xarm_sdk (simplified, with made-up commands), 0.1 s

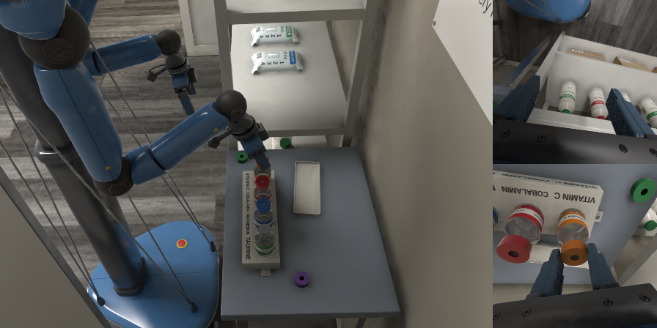R 434 -86 121, 32 9 -94, -27 96 0, 36. L 219 229 93, 15 0 -99, 0 100 0, 94. Base. Camera 390 -888 962, 0 68 -73, 100 -5 -4
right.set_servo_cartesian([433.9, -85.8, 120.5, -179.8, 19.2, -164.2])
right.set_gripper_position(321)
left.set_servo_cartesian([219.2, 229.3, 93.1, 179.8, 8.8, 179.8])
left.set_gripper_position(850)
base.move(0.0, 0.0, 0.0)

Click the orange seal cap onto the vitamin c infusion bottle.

right.set_servo_cartesian([434.3, -85.9, 107.9, -179.9, 18.1, -164.2])
right.set_gripper_position(231)
left.set_servo_cartesian([222.1, 229.2, 92.7, 179.8, 8.7, 179.8])
base.move(0.1, 0.1, 0.0)
